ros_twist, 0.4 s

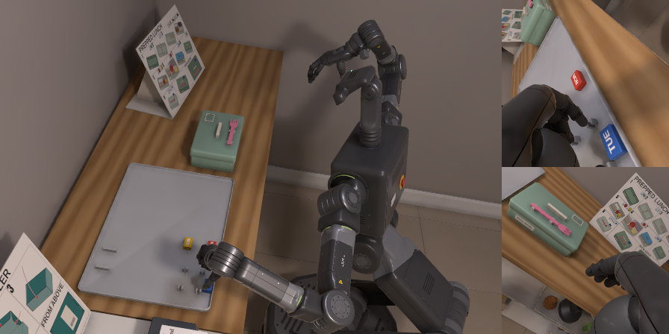R 310 -273 283, 0 -1 -100, 94 34 0, 96, tips 15 -12 123, 21 106 124, 4 106 125, -13 107 122, -28 104 102. L 313 532 56, 29 10 -95, -33 94 0, 32, tips 15 -14 124, 15 -80 125, 6 -44 74, -10 -40 66, -21 -39 59. Base. Camera -129 1528 1321, 27 -73 -62, -89 -44 12

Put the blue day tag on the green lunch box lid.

right_twist: {linear: {x: 0.000, y: 0.000, z: 0.000}, angular: {x: 0.00, y: 0.00, z: 0.00}}
right_gripper: {position: 0.096}
right_thumb: {thumb_x: 0.000, thumb_y: 0.000, thumb_z: 0.000}
right_index: {index_x: 0.000, index_y: 0.000, index_z: 0.000}
right_middle: {middle_x: 0.000, middle_y: 0.000, middle_z: 0.000}
right_ring: {ring_x: 0.000, ring_y: 0.000, ring_z: 0.000}
right_little: {little_x: 0.000, little_y: 0.000, little_z: 0.000}
left_twist: {linear: {x: 0.000, y: -0.003, z: -0.001}, angular: {x: 0.00, y: 0.00, z: 0.00}}
left_gripper: {position: 0.033}
left_thumb: {thumb_x: 0.000, thumb_y: 0.000, thumb_z: 0.000}
left_index: {index_x: 0.000, index_y: 0.000, index_z: 0.000}
left_middle: {middle_x: 0.000, middle_y: 0.000, middle_z: 0.000}
left_ring: {ring_x: 0.000, ring_y: 0.000, ring_z: 0.000}
left_little: {little_x: 0.000, little_y: 0.000, little_z: 0.000}
cmd_vel: {linear: {x: 0.000, y: 0.000}, angular: {z: 0.000}}
